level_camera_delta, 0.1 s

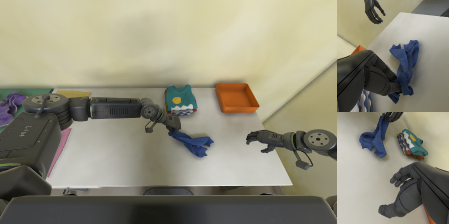R 386 540 198, 0 100 0, -77 0 64, 49, tips 13 9 104, 18 70 105, 4 70 105, -11 70 102, -23 72 92. L 28 565 286, 9 100 -1, -99 10 5, 2, tips 11 -28 106, 14 -42 105, 4 -43 105, -11 -39 103, -23 -40 92. Base. Head 0 54. Camera 1423, 0 81 58, 100 0 0

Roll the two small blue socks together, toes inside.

R500500500500500500501t500500500i500500500m500500500r500500500l500500500 L481517502500499503498t505473489i502513494m500506497r500500500l500499500 B500500500
